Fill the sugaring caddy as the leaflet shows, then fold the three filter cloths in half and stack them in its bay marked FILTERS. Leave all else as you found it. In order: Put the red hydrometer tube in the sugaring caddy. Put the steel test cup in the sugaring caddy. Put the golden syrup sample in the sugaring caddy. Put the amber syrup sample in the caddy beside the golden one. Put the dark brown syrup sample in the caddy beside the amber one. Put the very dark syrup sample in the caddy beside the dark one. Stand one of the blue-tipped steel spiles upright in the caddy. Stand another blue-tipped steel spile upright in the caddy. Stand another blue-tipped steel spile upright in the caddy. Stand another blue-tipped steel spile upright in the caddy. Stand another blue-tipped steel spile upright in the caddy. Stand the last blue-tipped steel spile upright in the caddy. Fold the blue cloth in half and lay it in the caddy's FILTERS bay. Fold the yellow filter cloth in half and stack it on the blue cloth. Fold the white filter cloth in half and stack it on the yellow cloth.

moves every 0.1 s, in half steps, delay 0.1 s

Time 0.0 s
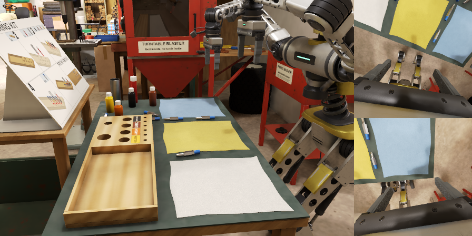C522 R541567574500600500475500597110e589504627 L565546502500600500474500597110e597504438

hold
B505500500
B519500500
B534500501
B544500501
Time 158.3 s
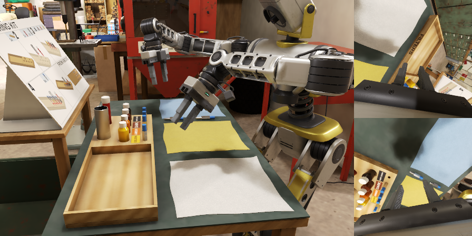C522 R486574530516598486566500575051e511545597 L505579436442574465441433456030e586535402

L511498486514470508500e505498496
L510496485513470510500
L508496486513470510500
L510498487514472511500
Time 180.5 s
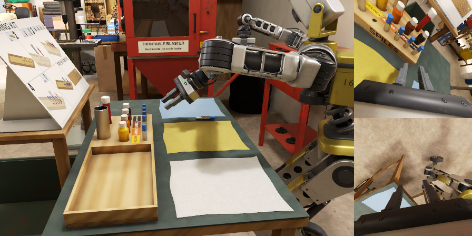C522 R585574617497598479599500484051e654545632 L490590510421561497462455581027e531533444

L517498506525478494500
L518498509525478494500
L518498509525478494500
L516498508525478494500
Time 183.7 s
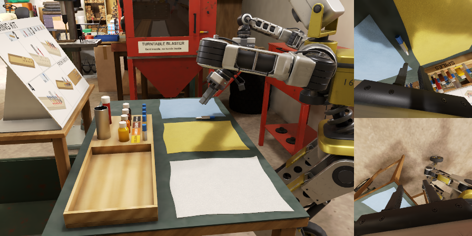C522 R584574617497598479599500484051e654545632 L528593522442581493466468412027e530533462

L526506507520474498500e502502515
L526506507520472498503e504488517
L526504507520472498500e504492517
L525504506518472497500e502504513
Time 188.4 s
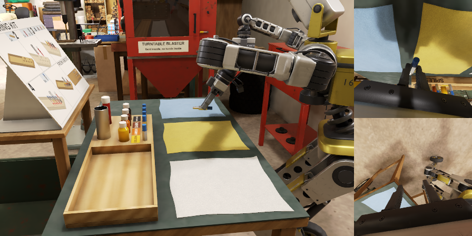C522 R584574617497598479599500484051e654545632 L528597520445583493494487401016e530533460

L482492479480528502500
L483492478480528502500
L483490478479526503500
L482490479479526503500
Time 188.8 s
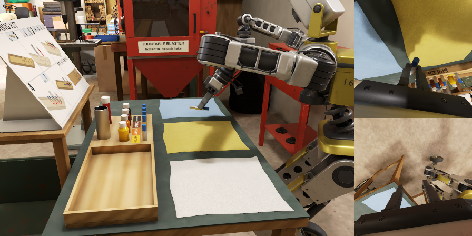C522 R584574617497598479599500484051e654545632 L524595515442581492474473407016e530531456

L482492479478526501500
L485492479478526501500
L483492478480526502500
L482490479479528503500
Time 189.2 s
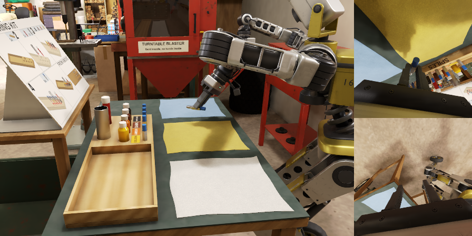C522 R584574617497598479599500484051e654545632 L521594511440579491457458420016e531528452

L483490478479528503500
L485490479480526502500e508482476
L484490481480526502500e508484476
L484492481480526502500e508486476
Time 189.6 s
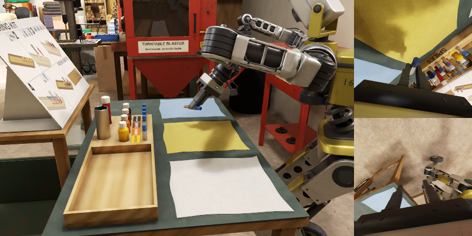C522 R584574617497598479599500484051e654545632 L517591506436577491444446437016e532525446

L483492478480526502500
L482490479479528503500
L482492479477528502500
L484492481478526501500
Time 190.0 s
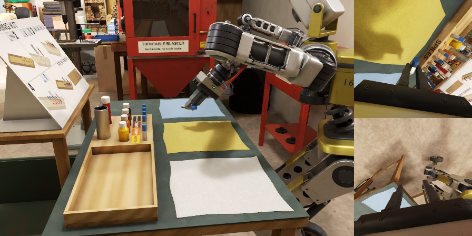C522 R584574617497598479599500484051e654545632 L513590502434574493434437459016e534522441

L485492479480526502500
L485492479480526502500
L483492478479526503500
L484492481477526502500
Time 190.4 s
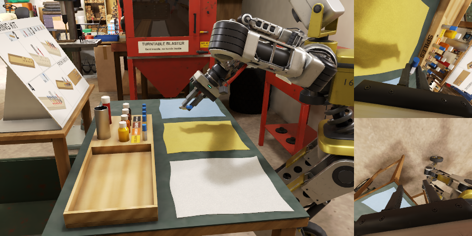C522 R584574617497598479599500484051e654545632 L510588498432573495429432480016e536521435

L484494481477524502500
L484496481477524502500
L485498479475522503500e505510477
L485500479475522503500e504514479
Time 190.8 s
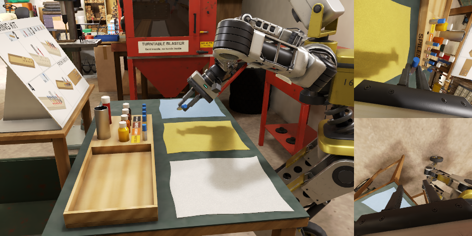C522 R585574617497598479599500484051e654545632 L506587493429571496429430509016e538520430

L484500481475522503500e503514480
L484498481474520505500e501516479
L485500479474520505500e503514483
L485500479473522502500e505512480
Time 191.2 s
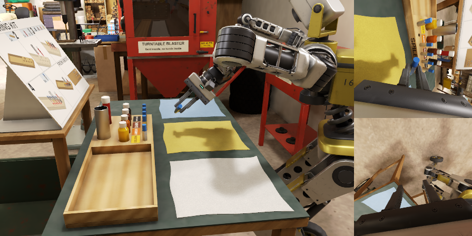C522 R584574617497598479599500484051e654545632 L503587489427568494434432530016e539523425

L485498479473522502500e507516478
L482498479475520503500e507512478
L484500481474520505500e505512480
L484498481474522505500e508514476
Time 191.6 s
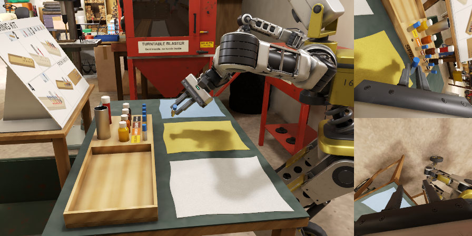C522 R584574617497598479599500484051e654545632 L499586484424565492443440556016e540526421

L485500479475522503500e510514476
L484500481475522503500e510508480
L486498482474520505500e509510478
L486498482475520503500e510516480
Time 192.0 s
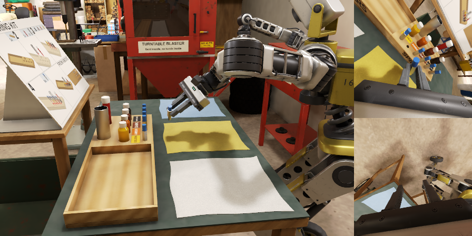C522 R584574617497598479599500484051e654545632 L496586480421561492455452575016e542529416

L486500482475522503500e512516477
L484498481475522503500e514518473
L484500481472522504500e513520475
L484500481474522505500
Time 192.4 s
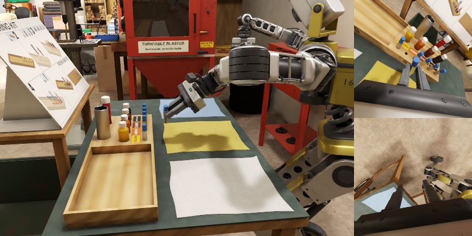C522 R584574617497598479599500484051e654545632 L493586475419558494469467589016e545532411

L484500481475520503500
L486498482475520503500e515518479
L485498483475520503500e517520473
L483502482477520502500e517518480
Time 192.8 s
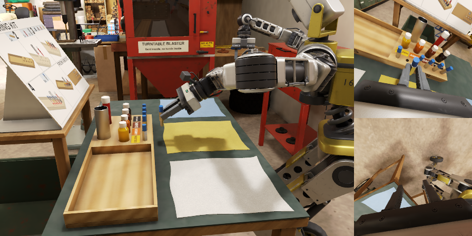C522 R585574617497598479599500484051e654545632 L490586471417555495485485598016e548535406

L479502485480516502500e513516482
L474504489485512502500
L469506493489508503500
L467510496
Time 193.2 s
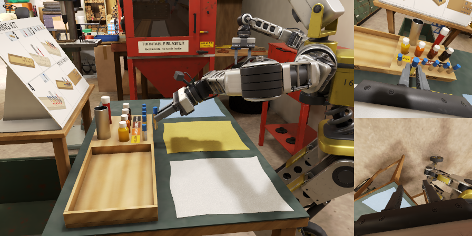C522 R584574617497598479599500484051e654545632 L485587468415553497496498600016e551539403

L466512498
L471510498500502500500
L477508500
L484506499
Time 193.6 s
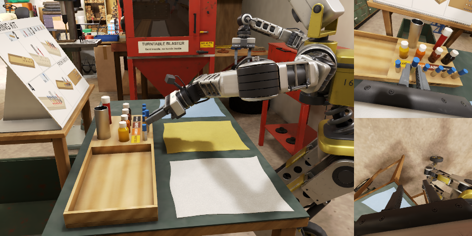C522 R584574617497598479599500484051e654545632 L478589468415553498497500600016e549539404

L490502501
L494500501
hold
hold
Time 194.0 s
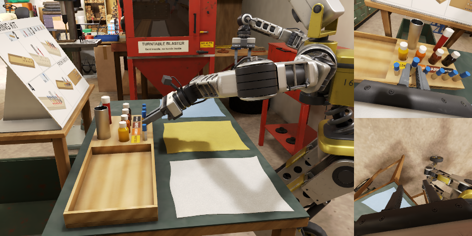C522 R585574617497598479599500484051e654545632 L476590468415553498497500600016e548539405

hold
L500502500
L501504498
L501506498
L503510499
L500510500
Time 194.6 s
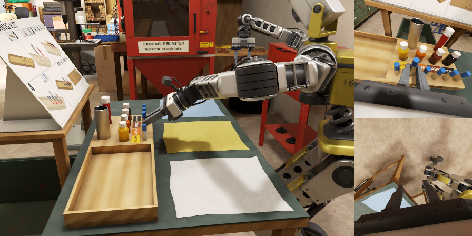C522 R584574617497598479599500484051e654545632 L476591468415553498497500600016e548539405

L500510500
L500508500
L500508500
L500510500
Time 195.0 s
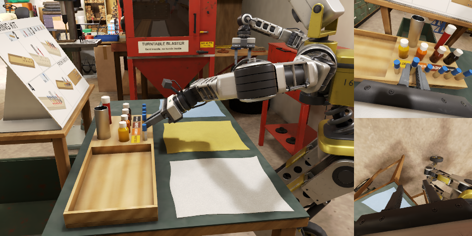C522 R584574617497598479599500484051e654545632 L476593468415553498497500600016e548540406

L500510500
L500508500
L500508500
L500510500
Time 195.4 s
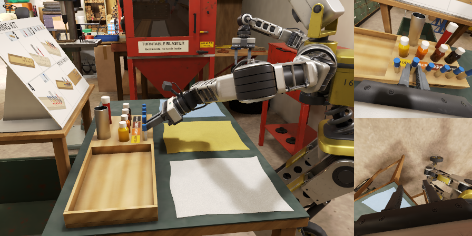C522 R584574617497598479599500484051e654545632 L476594468415553498497500600016e548541406

L500508500
L500508500
L500508500
L500510500
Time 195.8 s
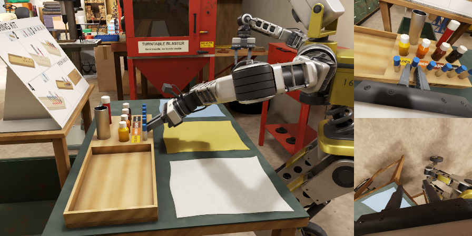C522 R584574617497598479599500484051e654545632 L476596468415553498497500600016e547541406

L502510501
L502508501
L500500500
hold
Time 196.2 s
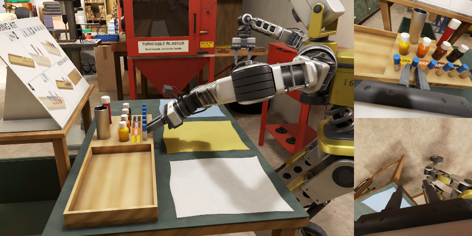C522 R585574617497598479599500484051e654545632 L476597468415552498497500600016e547541407

hold
hold
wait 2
L500500500500500500511
hold
